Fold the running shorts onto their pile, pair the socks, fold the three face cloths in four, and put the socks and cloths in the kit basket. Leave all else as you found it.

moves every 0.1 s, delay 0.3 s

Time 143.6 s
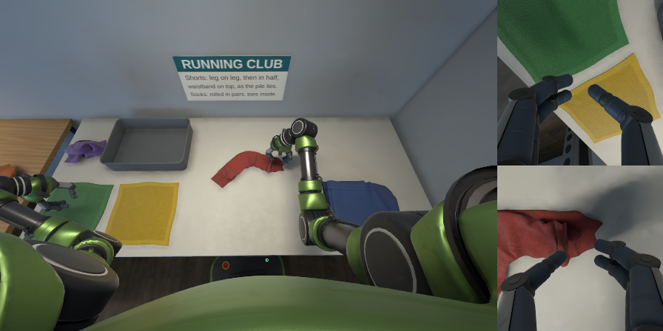C561 R534694367503600499598497482036t500473646i512526647m488526647e551650279 L330671310500600500561500579020t500519645i512482647m488482647e395639261

R501521499e500521501 L501521499e500521501
R500523499e500524501 L501523500e499524501
R500520500e500521501 L501519500e499521501
L501511499
R501504499
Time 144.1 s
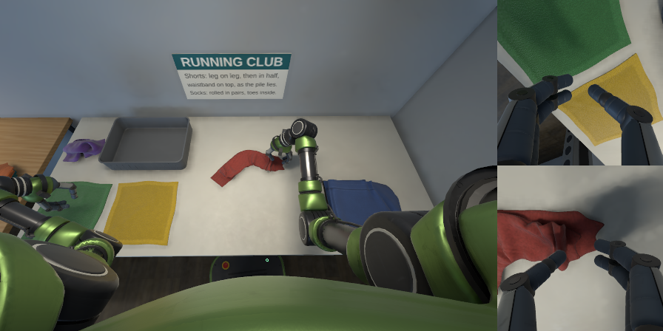C561 R534695367503600499598497482036t500473646i512526647m488526647e551650279 L330671310500600500561500579020t500519645i512482647m488482647e395639261

hold
L501499499
hold
hold
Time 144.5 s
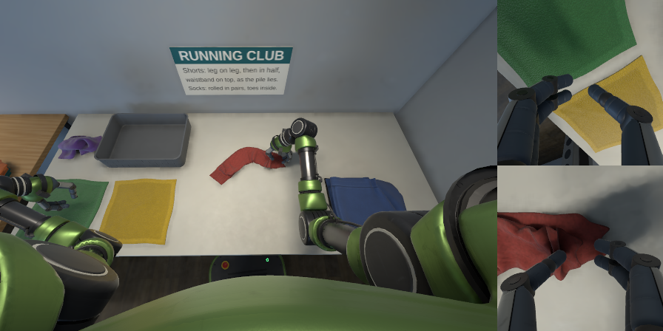C561 R534694367503600499598497482036t500473646i512526647m488526647e551650279 L330671310500600500562500579020t500519645i512482647m488482647e395639261

R501504500
R501509500
R501512500501499501500
R501512499
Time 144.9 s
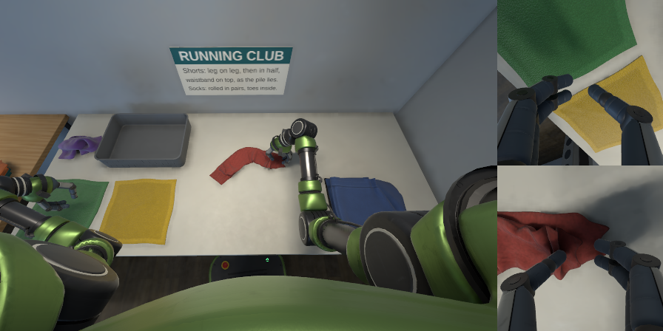C561 R534695367503600499598497482036t500473646i512526647m488526647e551650279 L330671310500600500561500579020t500519645i512482647m488482647e395639261

R501508499
Rt500499500
hold
Rt500498501
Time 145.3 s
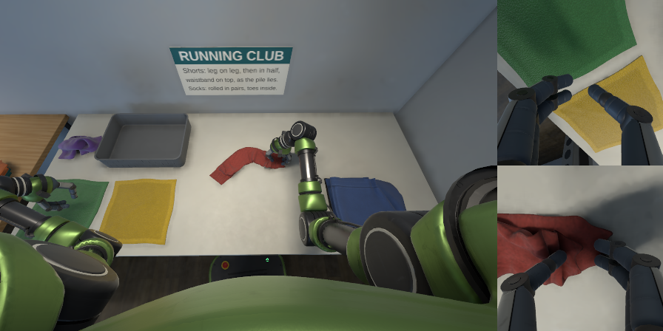C561 R534698368502600500599498483035t500474645i512526647m488526647e551650278 L330671310500600500561500579020t500519645i512482647m488482647e395639261

hold
Ri500499500m500499500
Rt500503500i500496499m500496499
R501504499t500501501i500498500m500498500
Rt500505499i500495499m500495499
Rt500502500i500498500m500498500
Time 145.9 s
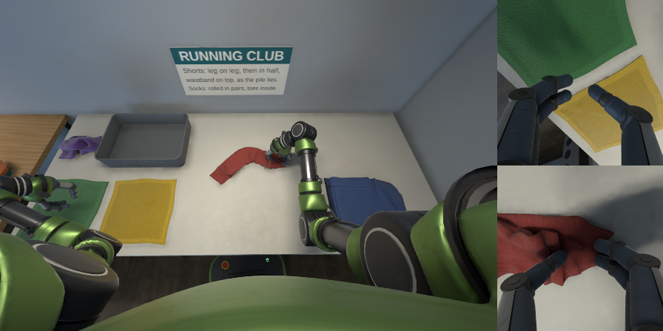C561 R534698368501600500599499483034t500474645i512526647m488525647e552650279 L330671310500600500561500579020t500519645i512482647m488482647e395639261

Rt500504499i500496499m500496499
Rt500511497i500491498m500491498
Rt500501501i500498500m500498500
R501503498t500508498i500492498m500493498
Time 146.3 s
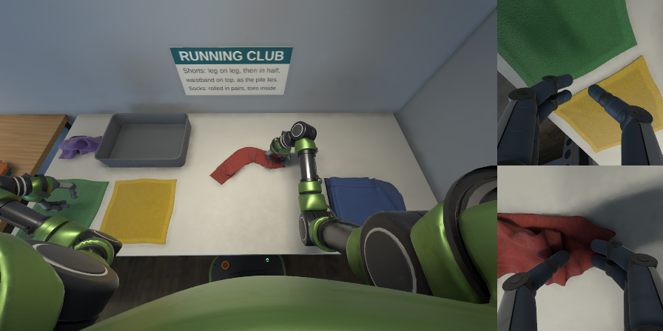C561 R534698368501600500599499483027t500477644i512522646m488522646e552650279 L330671310500600500561500579020t500519645i512482647m488482647e395639261

Rt500517493i500485495m500485495
Rt500518492i500484494m500484494
Rt500510496i500491497m500490497
R500500500t500500502i500498501m500498501
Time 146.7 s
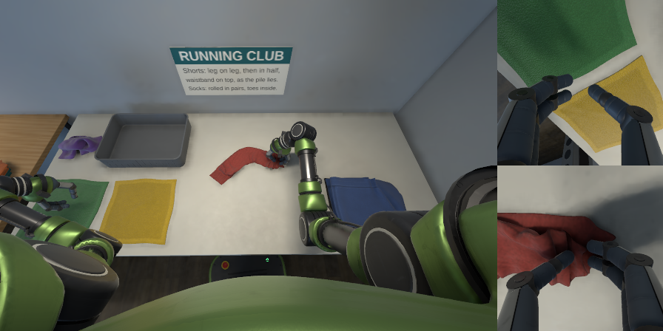C561 R534699368501600500599499483013t500485642i512515645m488515645e551650279 L330671310500600500561500579020t500519645i512482647m488482647e395639261

Rt500499502i500499501m500499501
Rt500495504i500503502m500503502
Rt500490505i500507503m500508503
Rm500507503
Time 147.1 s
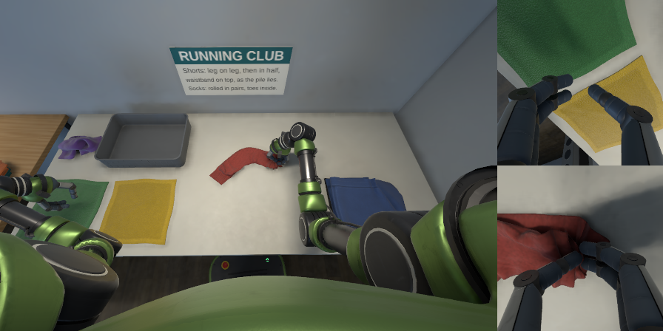C561 R533699367502600500599498483000t500494640i512508643m488507643e551650278 L330671310500600500561500579020t500519645i512482647m488482647e395639261

R500501499t500491504i500506502m500506502
Rt500492504m500504502
Rt500498502i500499500m500499500
Rt500507497i500491497m500491497
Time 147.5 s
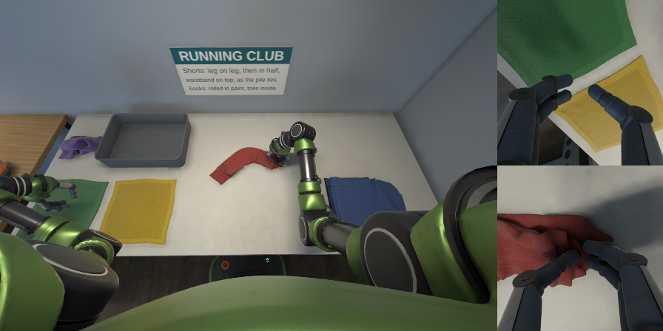C561 R533699368502600500599498483007t500489643i512513646m488513646e551650279 L330671310500600500561500579020t500519645i512482647m488482647e395639261

Rt500515493i500485494m500485494
R501503499t500497502i500500501m500500501
Rt500498502i500501501m500500501
Rt500504499i500496499m500496499
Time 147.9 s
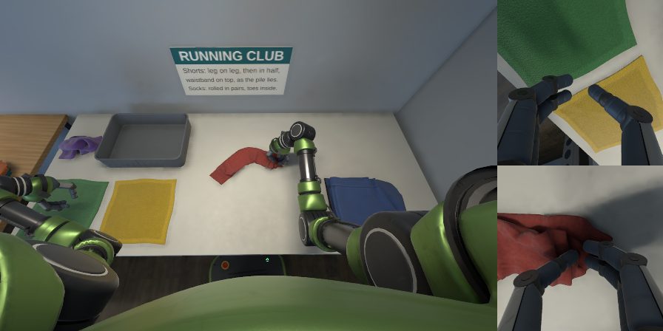C561 R533699368502600500599498483002t500491643i512510645m488510645e551650279 L330671310500600500561500579020t500519645i512482647m488482647e395639261

Ri500495498
Rt500507497i500493497m500493497
R501502499i500494498
Rt500514493i500488495m500488495
R501502499t500522486i500480490m500480490
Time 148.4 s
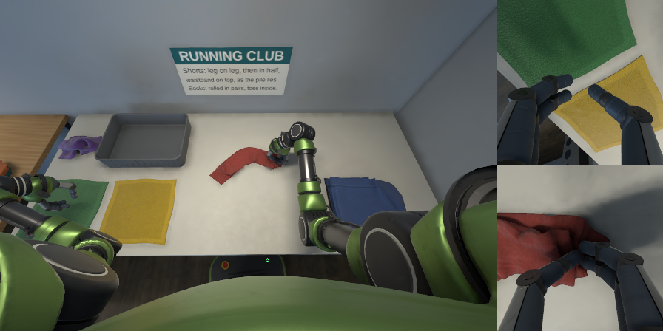C561 R533699368502600500599498483000t500494642i512508645m488507645e551650279 L330671310500600500561500579020t500519645i512482647m488482647e395639261

Rt500523485m500480489
Ri500479489
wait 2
R500498499499500497500
R499493499499500495500
R497488500498500491500
R496483500498500488500
R494482500498500484500
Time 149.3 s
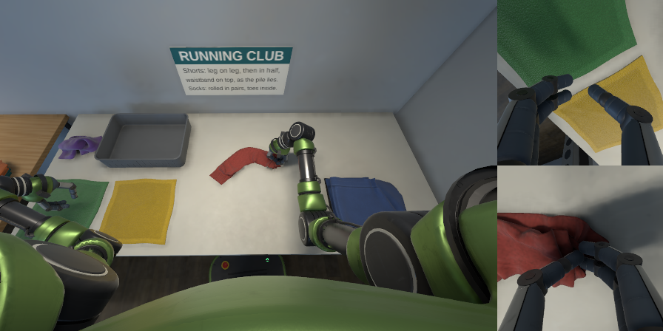C561 R533699368503600500598497483000t500496641i512507645m488505644e551650279 L330671310500600500561500579020t500519645i512482647m488482647e395639261

R493483500498500483500
R492485501497500482500
R491486502497500482500
R490489501497500484500
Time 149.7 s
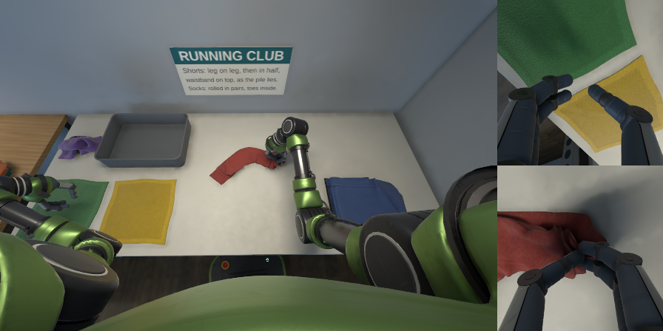C561 R532694368517599497597483483000t500496641i512507645m488505644e549649281 L330671310500600500561500579020t500519645i512482647m488482647e395639261

R490491501497500486500
R492494500498500488500
R495496500499500491500
R498498499
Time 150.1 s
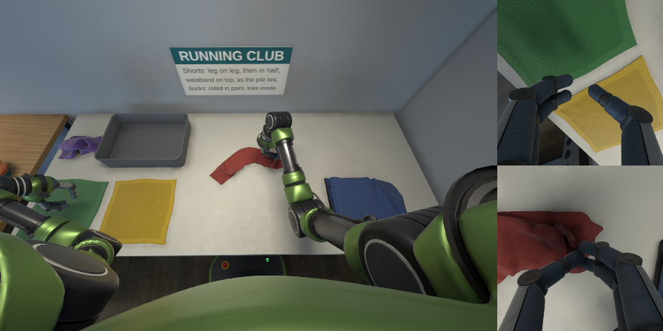C561 R529689368538592494591462484000t500496641i512507645m488505644e544647286 L330671310500600500561500579020t500519645i512482647m488482647e395639261

R499499500500500498500
hold
hold
hold
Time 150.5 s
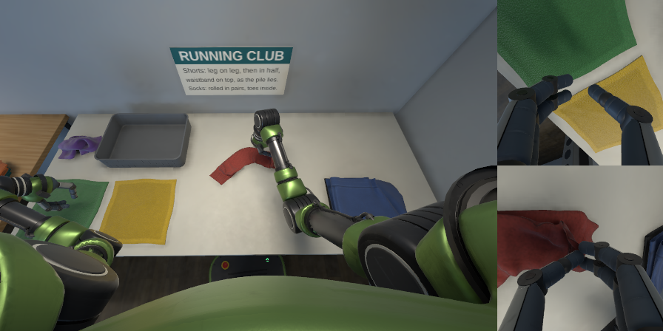C561 R527688368549587492586451485000t500496641i512507645m488505644e540645289 L330671310500600500561500579020t500519645i512482647m488482647e395639261

R497500500499500497500
R493500500499499493500
R487500502498499488500
R483501502498498485500
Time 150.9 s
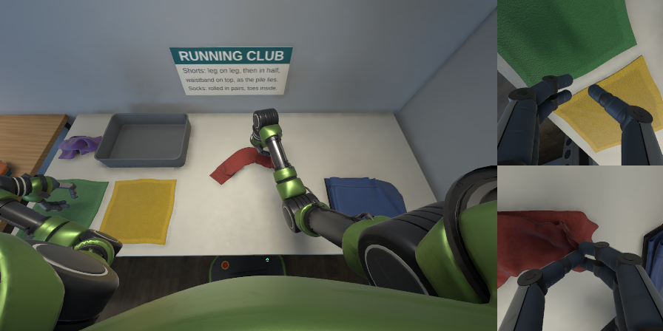C561 R526688369549587492585450485000t500496641i512507645m488505644e540645289 L330671310500600500561500579020t500519645i512482647m488482647e395639261

R481501503498498484500
R481502502498498484500
R481503502498498485500
R482505502498498486500
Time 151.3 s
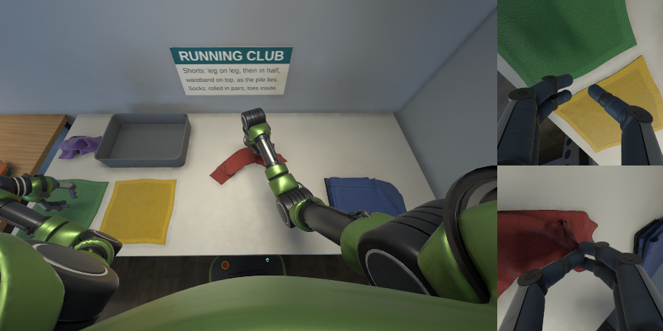C561 R522688369560580490579440487000t500496641i512507645m488505644e535643293 L330671310500600500561500579020t500519645i512482647m488482647e395639261

R484508502499498487500
R485511501499498489500
R487512501499498491500
R490511501499498493500
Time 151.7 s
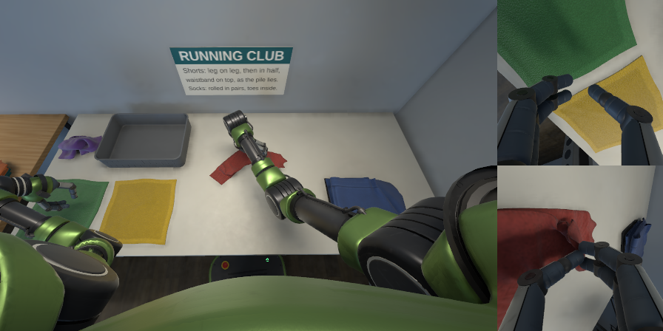C561 R516689371574566490566425491000t500496641i512507645m488505644e527637298 L330671310500600500561500579020t500519645i512482647m488482647e395639261

R493509500500498495500
R495507499500499497500
hold
hold
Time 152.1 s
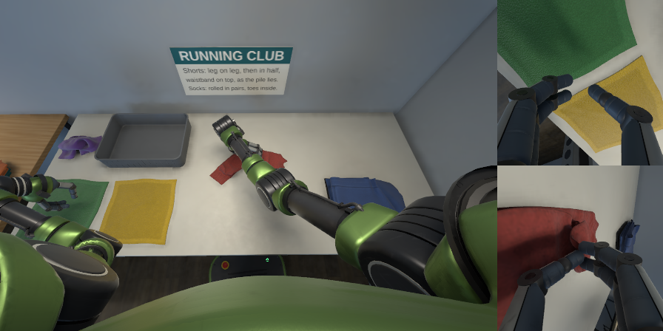C561 R511693371583555491555416494000t500496641i512507645m488505644e520632303 L330671310500600500561500579020t500519645i512482647m488482647e396639261

R501500499
R501500499500500500500
hold
hold
R502499499t500521487i500480490
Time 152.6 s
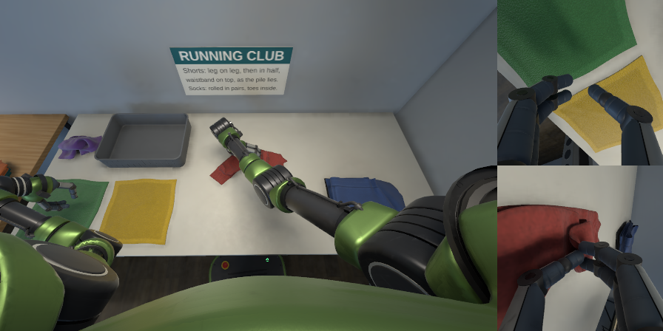C561 R510695371584553491553415495000t500496641i512507645m488505644e518629304 L331671310500600500561500579020t500519645i512482647m488482647e396639261

R503498499t500515492i500486493m500487493
R504498499t500501500i500497499m500499499
R505498499t500489504i500507502m500509502
R504497499t500486505i500510502m500511503
R504497499t500487504m500510502
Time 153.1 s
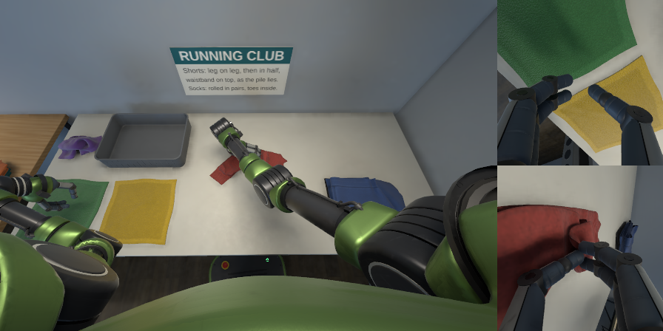C561 R510695371584553491553415495000t500496641i512507645m488505644e518629304 L331671310500600500561500579020t500519645i512482647m488482647e396639261

R503497499t500491502i500508501m500508501
R502497499t500496500i500504500m500504500
R501496499t500496500i500505500m500505500
R500496499500500501500i500503500m500503500
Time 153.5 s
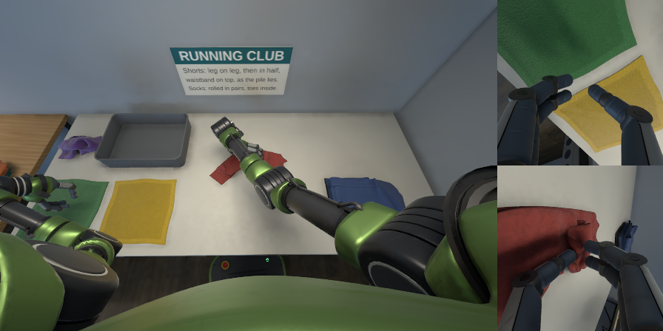C561 R511694372584553491553415495013t500484646i512515647m488514647e519630304 L330671310500600500561500579020t500519645i512482647m488482647e395639261

R496496500501500505500t500495500i500505500m500505500
R493495500501500510500t500497500i500503500
R491494500502500515500t500496500i500505500m500505500
R492494500502500518500i500503500m500503500
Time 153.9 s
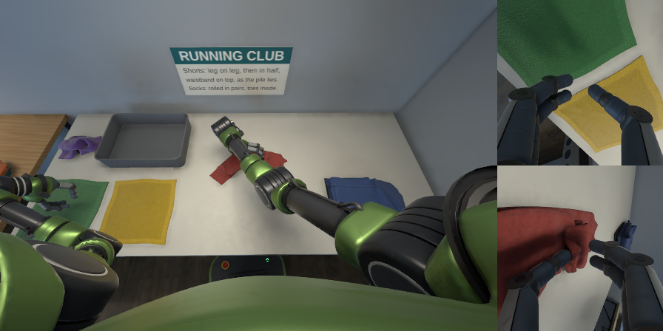C561 R511693371584553491553415495024t500479646i512520647m488520647e519631304 L330671310500600500561500579020t500519645i512482647m488482647e395639261

R496493499502500520500t500496500i500504500m500504500
R500492499502500521500
R503490499502500521500t500496500i500503500m500503500
R504489499502500520500i500503500m500503500
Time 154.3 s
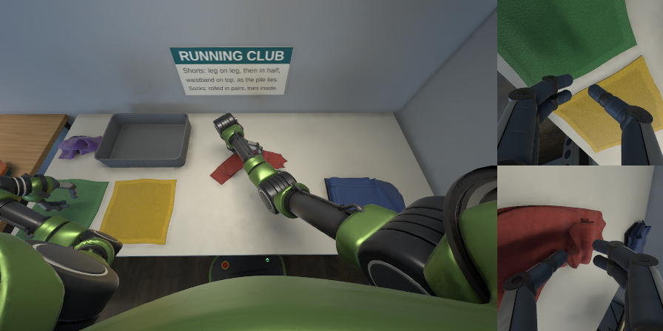C561 R508692372575566492566425493033t500474646i512525647m488525647e522634301 L331671310500600500561500579020t500519645i512482647m488482647e396639261

R505488499502500520500
R506488499502500520500t500498500i500502500m500502500
R507488499502500519500
R507489499501500516500
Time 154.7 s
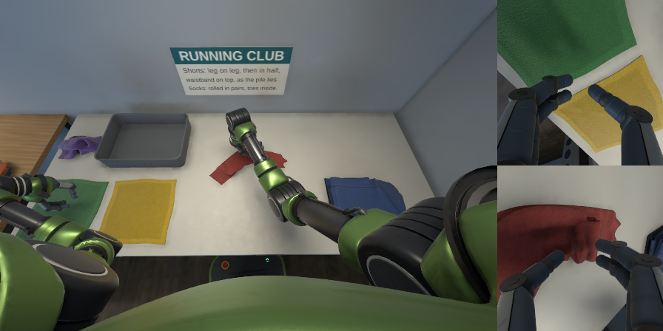C561 R507689372555583495583445491041t500470646i512528647m488528647e529639296 L330671310500600500561500579020t500519645i512482647m488482647e395639261

R506492498501500513500
R505493499501500510500
hold
R502498499500500503500
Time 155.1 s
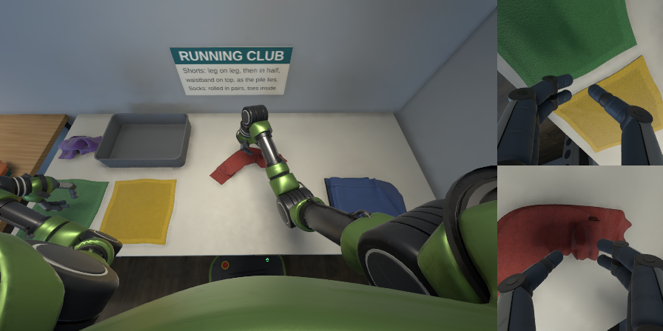C561 R508685372534594497593466490044t500469646i512530647m488530647e536643292 L330671310500600500561500579020t500519645i512482647m488482647e395639261

R501499499
hold
hold
R506499499500501502500
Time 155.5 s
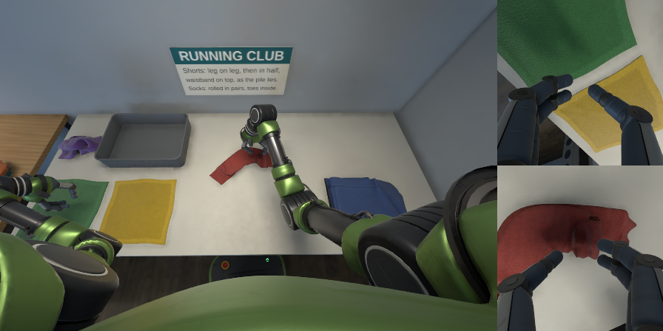C561 R509684372526597498596474490044t500469646i512530647m488530647e539644291 L330671310500600500561500579020t500519645i512482647m488482647e395639261

R512499498501501505500t500501500i500499500m500499500
R519500497501501508500
R524501497501501510500t500502499
R526502497501501510500m500499500
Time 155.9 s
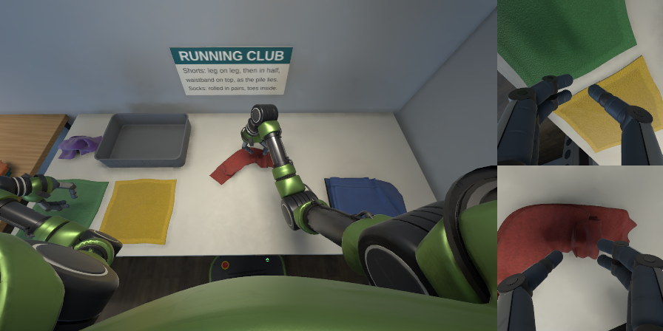C561 R510684372524597497596476490044t500469646i512530647m488530647e539644291 L330671310500600500561500579020t500519645i512482647m488482647e395639261

R527503497501501509500i500499500
R526504496501501508500m500499500
R526505497501501506500
R525506496501500504500
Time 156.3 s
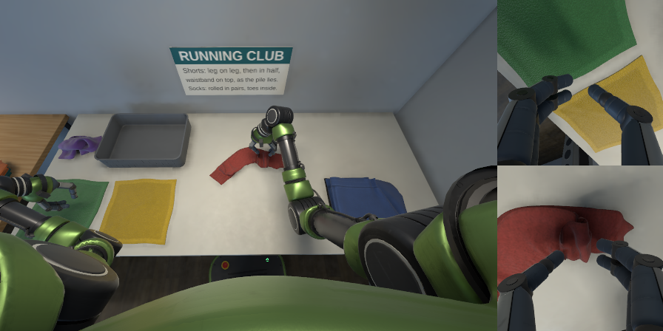C561 R516684371514599498598486489042t500470645i512529647m488529647e544646288 L330671310500600500561500579020t500519645i512482647m488482647e395639261

R524507497500500503500
R523510497500500502500
R522513497
R518516497
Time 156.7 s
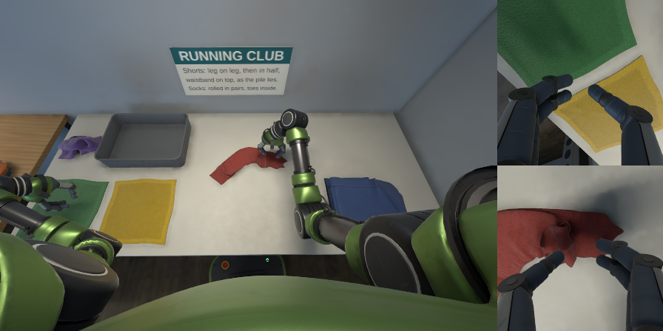C561 R526686370505600500599495488041t500471645i512528647m488528647e548648284 L330671310500600500561500579020t500519645i512482647m488482647e395639261

R513519498
R507520498
R503519499
R500515499500500501500
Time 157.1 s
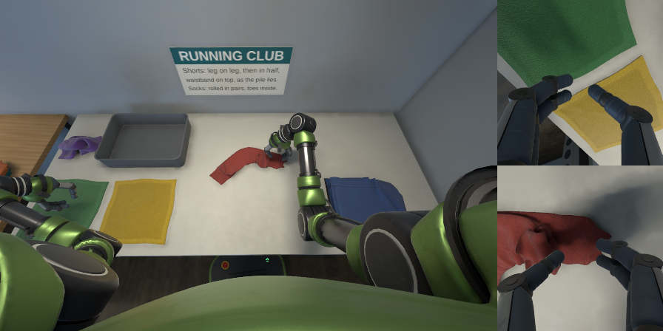C561 R533691369504600500599496487040t500471645i512528647m488528647e551649282 L330671310500600500561500579020t500519645i512482647m488482647e395639261

R499511499
R500507499
hold
R501501499t500500501
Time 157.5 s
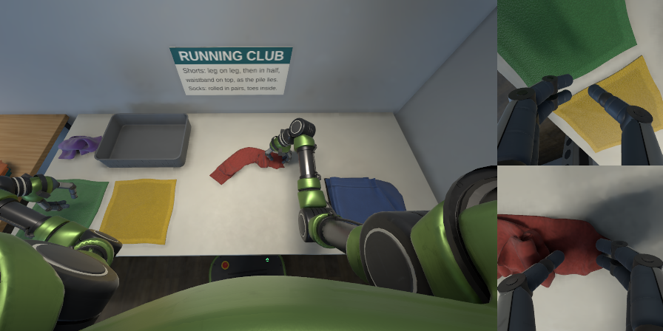C561 R534698369504600499599496488040t500471645i512528647m488528647e551649281 L330671310500600500561500579020t500519645i512482647m488482647e395639261

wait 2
Rt500503499i500496499m500496499
R500501499t500512496i500489497m500489497
R499501499t500523491i500481494m500481494
R499501499t500530486i500475491m500475491
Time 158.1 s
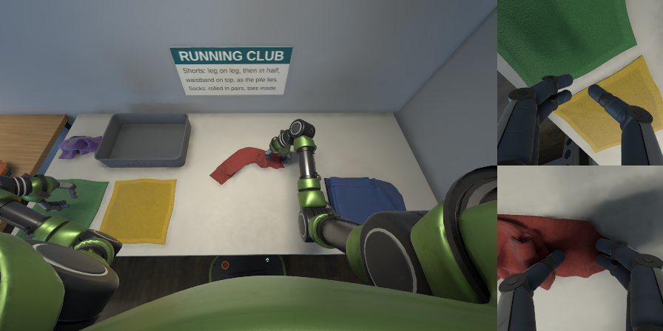C561 R534699369503600500599497487040t500472645i512528647m488528647e551649281 L330671310500600500561500579020t500519645i512482647m488482647e395639261

R499500499t500523489i500480493m500480493
R499500499t500512496i500487497m500488497
R499499500t500507499i500492499m500492499
R499500500t500507499
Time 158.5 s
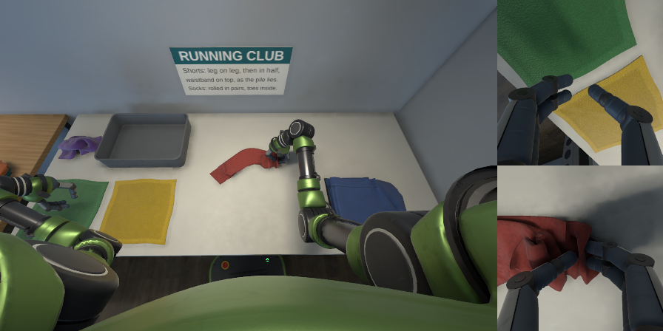C561 R533699369503600499599497487002t500492638i512511642m488511642e551649281 L330671310500600500561500579020t500519645i512482647m488482647e395639261

R499500500t500507499
R499500499
R499500499t500508497i500491497m500491497
R499500499t500511495i500488496m500488496
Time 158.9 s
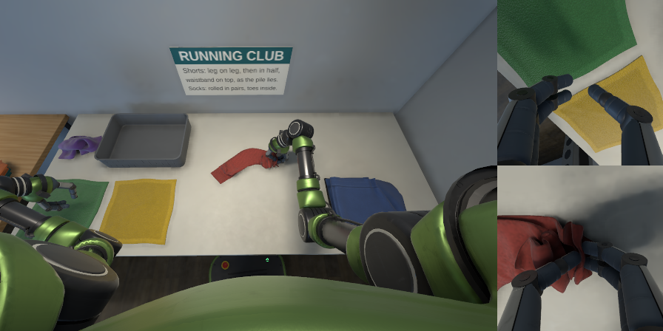C561 R532699369503600499599497487000t500493640i512510643m488510643e551649281 L330671310500600500561500579020t500519645i512482647m488482647e395639261

R499500499t500516491i500484493m500484493
R499500500t500518490i500482492m500482492
R499500500t500520489i500481491m500481491
R499501500t500521488m500480490
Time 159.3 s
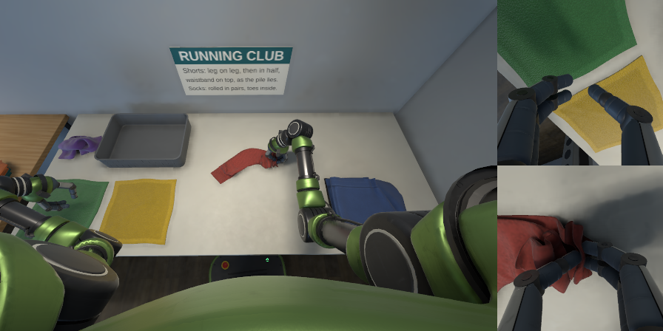C561 R532699369503600499599497487000t500493641i512510644m488510644e551649281 L330671310500600500561500579020t500519645i512482647m488482647e395639261

R499501499i500481490
R499501499i500480490
hold
hold
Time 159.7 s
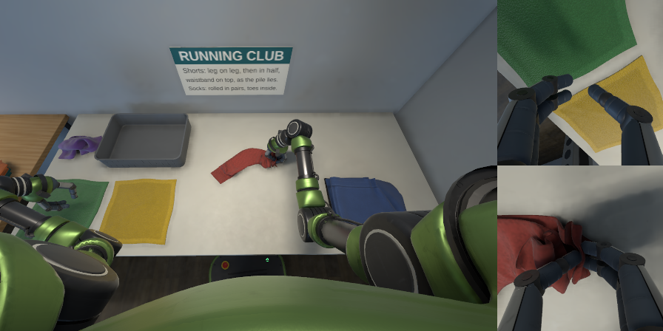C561 R531699369503600499599497487000t500493641i512509644m488509644e551649281 L330671310500600500561500579020t500519645i512482647m488482647e395639261

hold
R500500499
R500497499500500498500
R499493499500500495500
R498487500499500491500
